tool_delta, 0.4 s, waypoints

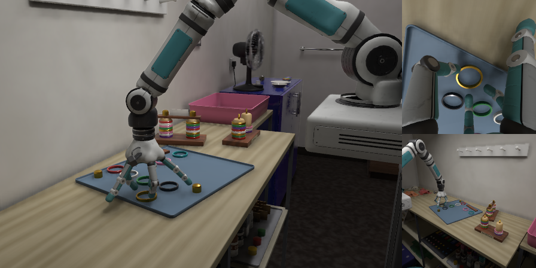R -151 416 923, 1 100 -1, -45 1 89, 62, tips 0 -39 141, 111 -36 131, 23 32 141, -23 31 141, -112 -36 129. Base. Camera 443, 0 27 96, 100 0 0

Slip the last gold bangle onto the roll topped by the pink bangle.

R500500518500500500499t500500500i502499498m500501500r500500499l500500500 B500500500
